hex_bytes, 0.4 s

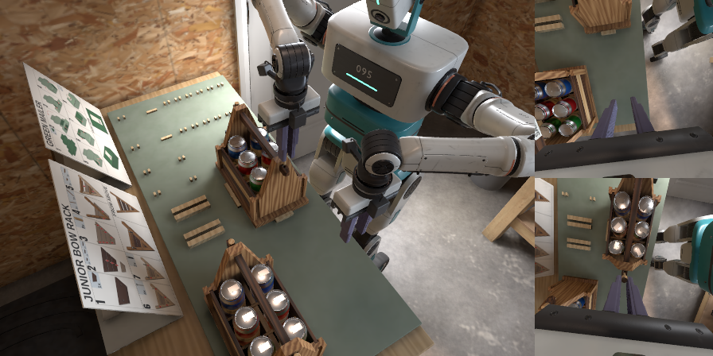R 48 677 619, 0 100 0, 87 0 50, 12. L 191 726 429, 0 100 0, 87 0 50, 32. Base. Camera 967, 0 78 62, 100 0 0

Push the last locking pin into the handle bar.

8117F5875800800800F2D800800800800800800BF8800800800
